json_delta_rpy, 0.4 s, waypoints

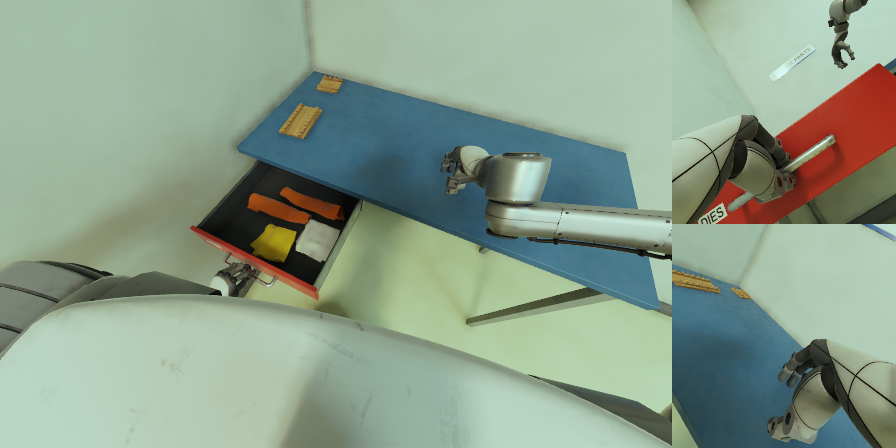R 585 -177 265, 21 3 -98, 97 13 21, 50, tips 13 18 134, 25 84 135, 6 84 135, -11 85 131. L 265 332 44, 76 -17 -62, -61 13 -78, 0, tips 17 -41 133, 24 -53 134, 6 -55 134, -11 -53 132. Base. Head 14 60. Camera 118 17 728, 48 12 -87, 24 -97 0

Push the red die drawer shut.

{"right": {"position": {"x": 0.0, "y": -0.1, "z": 0.0}, "grip": 0.49, "thumb": {"thumb_x": -0.2, "thumb_y": 0.0, "thumb_z": 0.0}, "index": {"index_x": 0.0, "index_y": 0.6, "index_z": 0.0}, "middle": {"middle_x": 0.0, "middle_y": 0.1, "middle_z": 0.0}, "ring": {"ring_x": 0.0, "ring_y": 0.2, "ring_z": 0.0}}, "left": {"position": {"x": 1.3, "y": -0.2, "z": 1.0}, "rotation": {"roll": 0.0, "pitch": -0.1, "yaw": 0.0}, "thumb": {"thumb_x": 4.0, "thumb_y": -32.0, "thumb_z": -15.0}, "index": {"index_x": -3.6, "index_y": 15.3, "index_z": -8.2}, "middle": {"middle_x": 0.0, "middle_y": 6.7, "middle_z": -3.6}, "ring": {"ring_x": 0.0, "ring_y": 2.4, "ring_z": -0.9}}, "base": {"forward": 0.1, "left": 0.0, "turn_left": 0.0}}
